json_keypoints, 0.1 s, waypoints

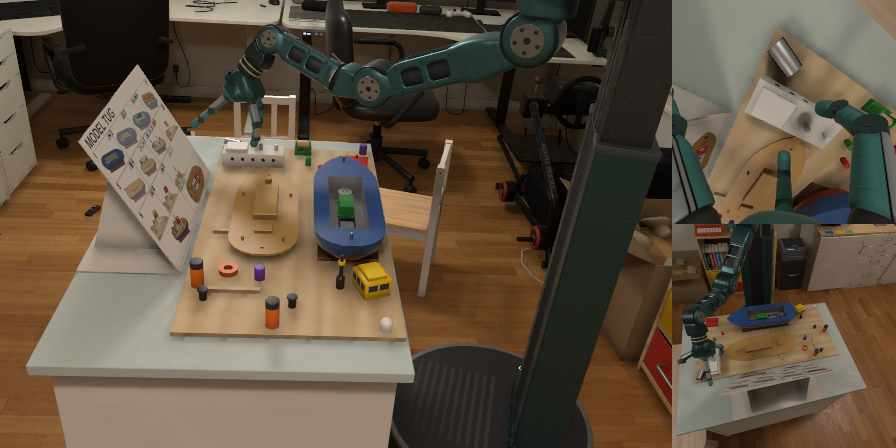R 703 -83 85, 0 0 -100, -95 -32 0, 130, tips 0 -120 129, 43 25 153, -43 25 152. Base. Camera 105 1292 716, 21 -84 -51, -96 -28 6
{"arm": {"points": [702.7, -82.6, 204.8, 774.0, -58.7, 84.9, 631.9, -106.4, 84.7], "thumb": [0.0, -120.4, 129.0], "index": [43.0, 24.8, 152.7], "middle": [-43.1, 24.9, 152.4]}, "base": [0.0, 0.0, 0.000]}

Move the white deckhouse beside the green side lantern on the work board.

{"arm": {"points": [702.7, -82.5, 189.8, 774.6, -58.5, 70.0, 631.3, -106.6, 69.7], "thumb": [0.0, -122.2, 127.3], "index": [43.2, 25.3, 152.7], "middle": [-42.3, 24.6, 152.9]}}
